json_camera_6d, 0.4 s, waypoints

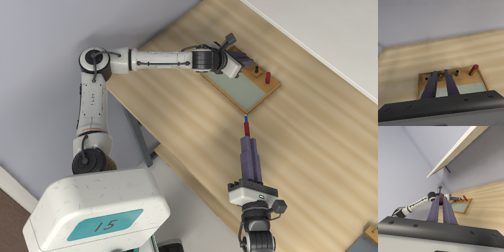R 151 43 1264, -4 -89 46, 76 28 59, 12. L 186 -218 1635, 58 -11 81, 67 64 -39, 23. Camera 1404, -8 -46 -89
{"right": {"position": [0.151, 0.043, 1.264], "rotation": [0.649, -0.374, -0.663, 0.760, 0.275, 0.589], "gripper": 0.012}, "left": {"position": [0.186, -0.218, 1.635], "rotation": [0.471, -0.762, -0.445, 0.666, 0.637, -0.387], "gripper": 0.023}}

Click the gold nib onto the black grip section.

{"right": {"position": [0.151, 0.043, 1.264], "rotation": [0.649, -0.374, -0.663, 0.760, 0.275, 0.589], "gripper": 0.000}, "left": {"position": [0.186, -0.219, 1.636], "rotation": [0.469, -0.762, -0.446, 0.667, 0.637, -0.387], "gripper": 0.000}}
